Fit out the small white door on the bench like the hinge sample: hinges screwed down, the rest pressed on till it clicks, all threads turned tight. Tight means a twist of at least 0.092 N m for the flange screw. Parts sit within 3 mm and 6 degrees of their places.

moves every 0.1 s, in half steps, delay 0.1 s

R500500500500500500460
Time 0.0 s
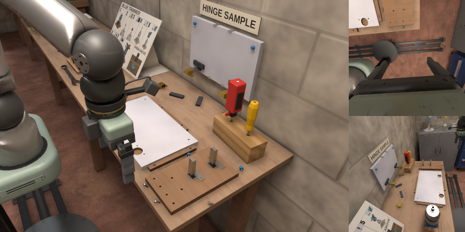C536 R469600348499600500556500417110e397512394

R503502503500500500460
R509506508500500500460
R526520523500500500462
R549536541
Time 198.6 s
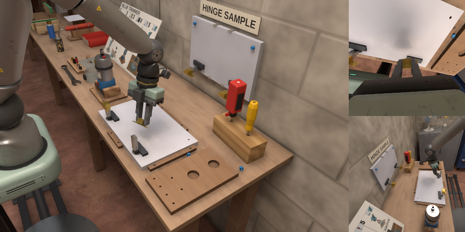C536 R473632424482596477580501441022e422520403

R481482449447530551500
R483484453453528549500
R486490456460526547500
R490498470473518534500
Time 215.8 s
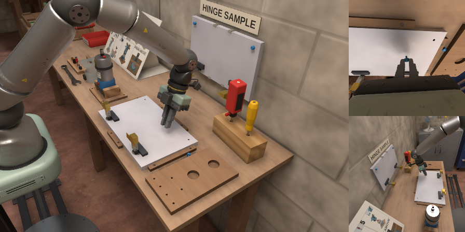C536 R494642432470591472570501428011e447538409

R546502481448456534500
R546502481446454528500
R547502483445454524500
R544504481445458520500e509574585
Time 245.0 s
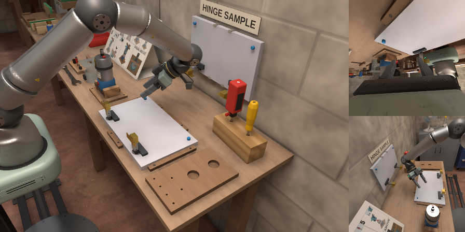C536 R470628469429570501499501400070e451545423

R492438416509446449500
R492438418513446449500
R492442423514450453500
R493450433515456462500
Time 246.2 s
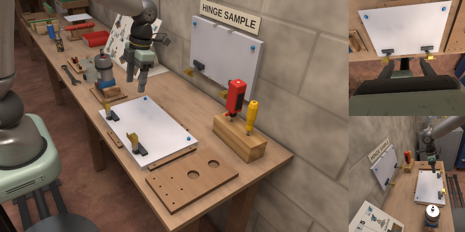C536 R468608442483598488556500417070e405513409

hold
hold
hold
hold
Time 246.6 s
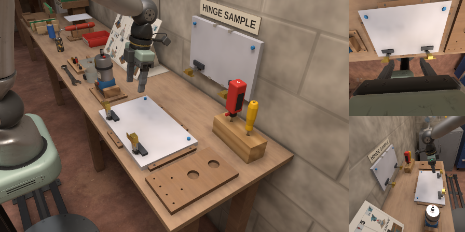C536 R468608442483598488556500417070e405513410

hold
hold
hold
hold
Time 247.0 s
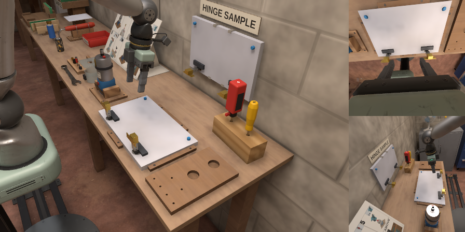C536 R468608442483598488556500417070e405513409

done
